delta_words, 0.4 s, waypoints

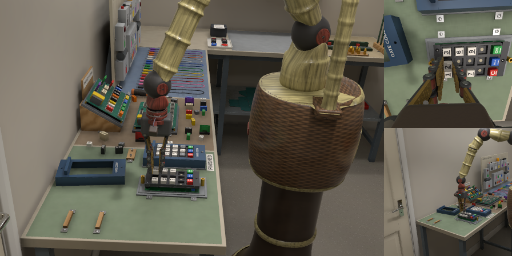R -81 719 1165, 0 100 0, 100 0 -1, 17. Base. Camera 797, 2 44 90, 100 -5 0

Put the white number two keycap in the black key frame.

R down 4 tipaway 0 close 10 B500500500
